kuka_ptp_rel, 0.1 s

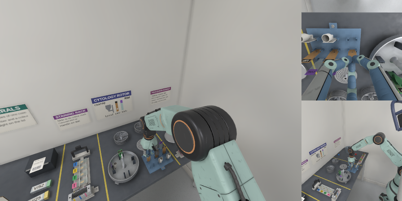R joints -18 34 88 -4 49 -63, 511 173 89, 0 0 -100, 12 99 0, 2, tips 0 -7 148, 8 4 148, -9 5 148. Torso joints 246. Base. Head -5 30. Camera 65 202 720, 87 -8 -49, -9 -100 0

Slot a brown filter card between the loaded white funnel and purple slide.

PTP_REL {A1 -0.21, A2 -1.23, A3 -0.32, A4 0.03, A5 1.58, A6 -0.39}
GRIP(0.0)
SET_thumb({thumb_x 0.0, thumb_y 2.2, thumb_z -0.8})
SET_index({index_x -2.2, index_y -1.1, index_z -1.8})
SET_middle({middle_x 2.1, middle_y -2.0, middle_z -1.7})
